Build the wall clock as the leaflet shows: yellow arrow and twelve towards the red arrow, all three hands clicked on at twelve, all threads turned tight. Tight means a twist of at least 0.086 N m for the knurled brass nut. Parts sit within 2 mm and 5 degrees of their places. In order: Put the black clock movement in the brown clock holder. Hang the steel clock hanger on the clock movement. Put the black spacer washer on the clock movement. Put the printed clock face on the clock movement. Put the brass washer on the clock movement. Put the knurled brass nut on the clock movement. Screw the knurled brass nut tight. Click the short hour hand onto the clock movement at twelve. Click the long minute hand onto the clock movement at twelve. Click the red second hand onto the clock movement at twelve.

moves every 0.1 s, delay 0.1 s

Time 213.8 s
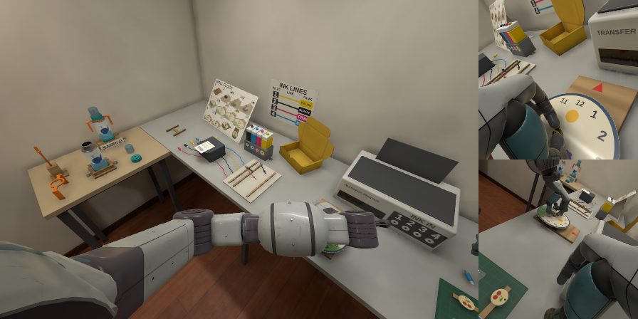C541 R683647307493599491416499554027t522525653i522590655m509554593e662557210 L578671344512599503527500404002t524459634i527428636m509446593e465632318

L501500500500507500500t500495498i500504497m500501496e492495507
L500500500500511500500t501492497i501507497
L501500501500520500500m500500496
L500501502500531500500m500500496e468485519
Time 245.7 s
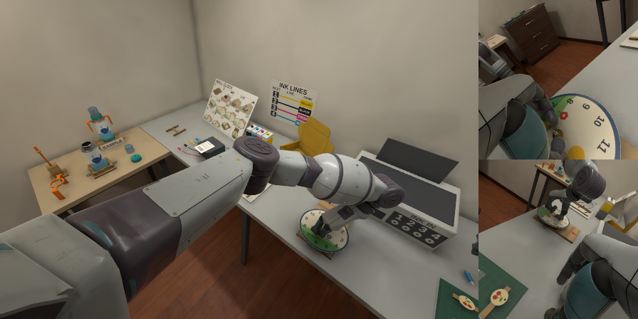C541 R683646307493599491416499554027t522525653i522590655m509554593e662557210 L578672342495599511589500545011t524464634i526419636m509445593e505582335

L500488500
L500484500
L500484500
L500486500
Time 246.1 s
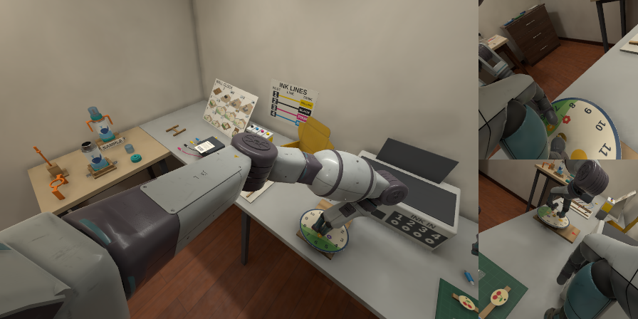C541 R683646307493599491416499554027t522525653i522590655m509554593e662557210 L578666342495599511589499545011t524464634i526419636m509445593e503579337

L500492500
hold
hold
hold
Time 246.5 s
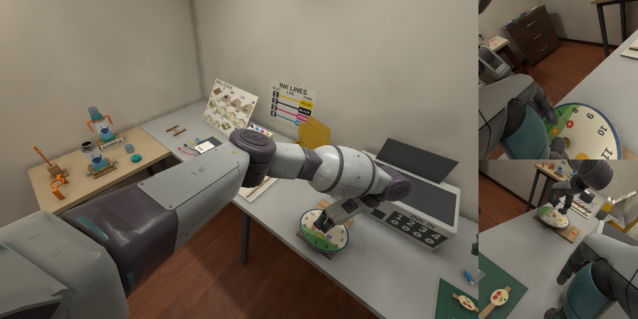C541 R683646307493599491416499554027t522525653i522590655m509554593e662557210 L578663342495599511589500545011t524464634i526419636m509445593e503579337

hold
L489497498500496500500t500497500i501504500e490491508
L476494497500490500500t500496500i501505500e477485517
L463491501500483500500e461488523
L455491505499477500500t500497499e449497524
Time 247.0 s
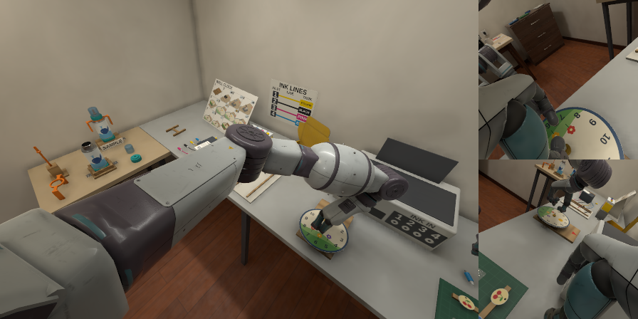C541 R683647307493599491416498554027t522525653i522590655m509554593e661557210 L574662342494599511586499550008t524462634i527423636m509445593e499576341

L447490515499470500500t500501499i500502499e436501524
L444490522499465500500t500499498i500504498m500500498e428501522
L444492529498462500500t500499500i499500500m500500501e426502518
L447494533498461500500t500499500i500501500m500501500e428503513
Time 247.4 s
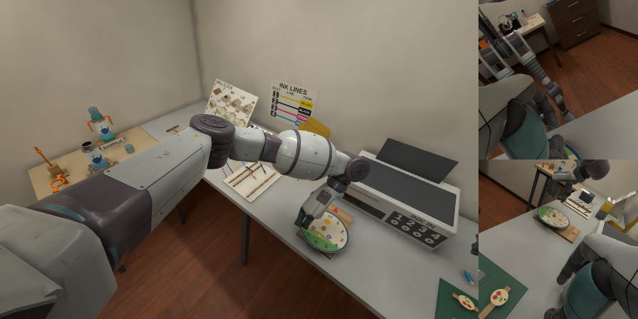C541 R683647307493599491416498554027t522525653i522590655m509554593e662557210 L554658346491599509561499579004t524460633i527426635m509445592e475575350

L450495539499461500500t500499501i500498501m500500501e431502508
L453495542499461500500e435500504
L457497544499461500500e440503500
L460498546499461500500e444507496
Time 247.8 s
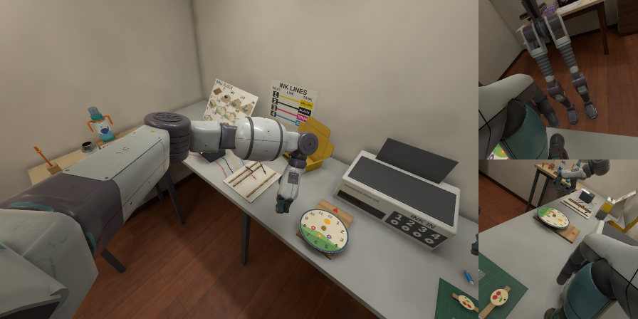C541 R683647307493599491416499554027t522525653i522590655m509554593e662557210 L534656361488599502511499599003t524459633i527425635m509446593e447575354

L462500548499461500500e449506494
L464500550500461500500e454502493
L467501552500461500500e461499493
L470502553501461500500e466499493
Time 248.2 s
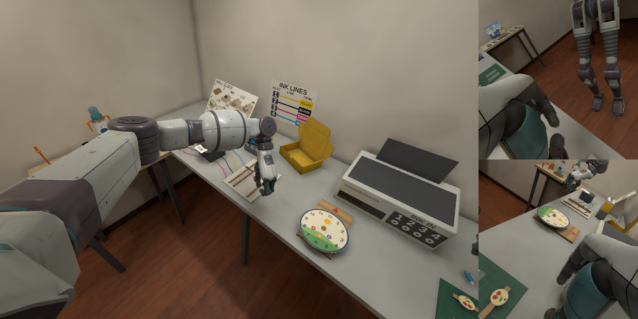C541 R683646307493599491416499554027t522525653i522590655m509554593e662557210 L518655380489599494457500590003t524459633i527425636m509446593e426576352

L474503555501461500500e473501494
L478504558501461499500e480501495
L483505561501462499500e488501497
L489506561501462500500e497502499
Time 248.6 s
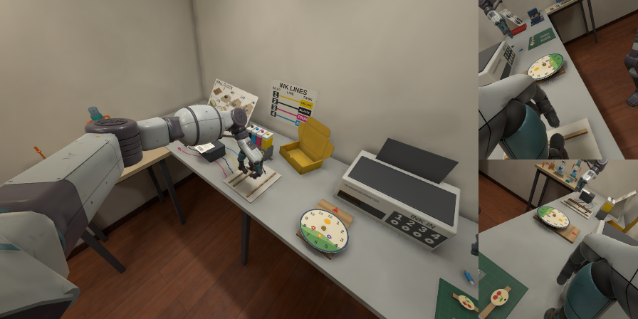C541 R683647307493599491416499554027t522525653i522590655m509554593e662557210 L506656405494599488412501548003t524459633i527425636m509446593e415577350

L496509559501465500500e508504501
L504508557502469500500e517503503
L510508547502476500500
L513508535502483501500
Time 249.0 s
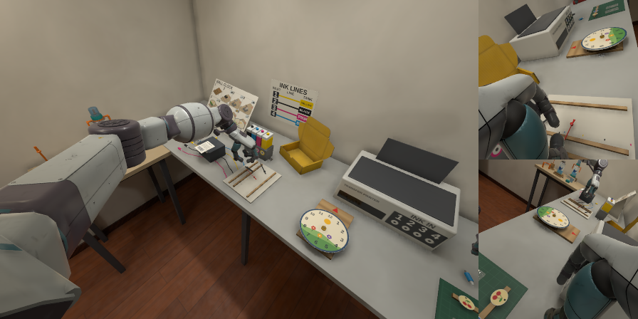C541 R683646307493599491416499554027t522525653i522590655m509554593e662557210 L505659426500599486400501507003t524459633i527425636m509446593e420578350

L510504520502491501500
hold
L501501500502500500500
hold
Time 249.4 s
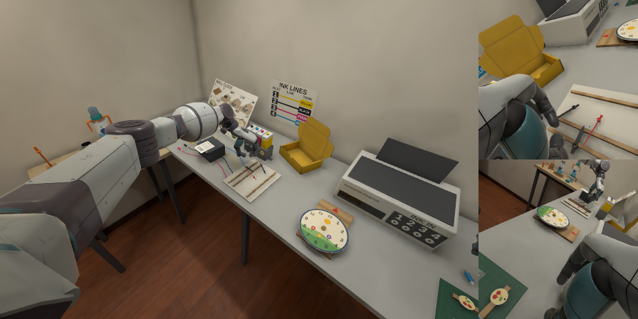C541 R683647307493599491416499554027t522525653i522590655m509554593e661557210 L507660436501599486400500491003t524459633i527425636m509446593e427579351

L501502499
L501513497501500500500
L501524495502499500500
L500531493502499500500
